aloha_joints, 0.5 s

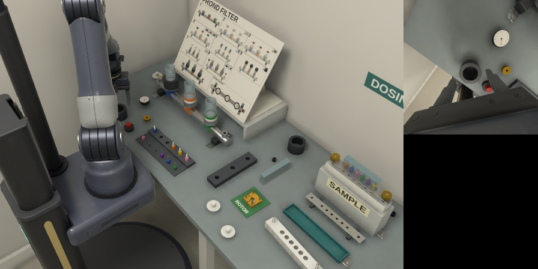R joints -57 28 111 -1 42 0, 248 289 869, 1 0 -100, 85 -53 1, 71. Torso joints 472. Base. Camera -233 -850 1892, 43 57 -70, 79 -61 -1
[-0.997, 0.484, 1.929, -0.010, 0.727, -0.004, 0.64, 0.472, 0.000, 0.000, 0.000]

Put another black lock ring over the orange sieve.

[-0.994, 0.490, 1.927, -0.009, 0.726, -0.048, 0.64, 0.472, 0.000, 0.000, 0.000]
